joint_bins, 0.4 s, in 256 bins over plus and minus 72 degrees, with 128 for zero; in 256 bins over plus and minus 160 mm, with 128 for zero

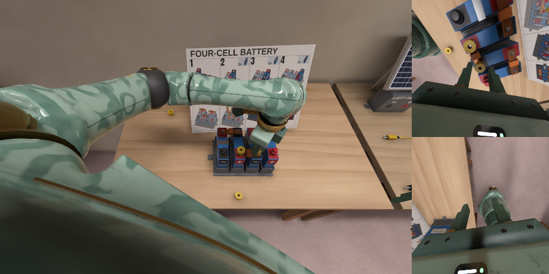R joints 96 67 -108 118 -123 90 -105, 386 -318 218, 0 0 -100, -76 -65 0, 52. L joints 62 17 -75 98 101 -120 -159, 410 36 164, 1 0 -100, 100 -7 1, 35. Torso joints 425. Base. Camera 98 34 647, 45 27 -85, 52 -86 0

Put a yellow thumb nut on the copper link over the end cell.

119 102 124 137 117 122 124 120 132 151 128 142 134 134 177 120 128 128 128 128
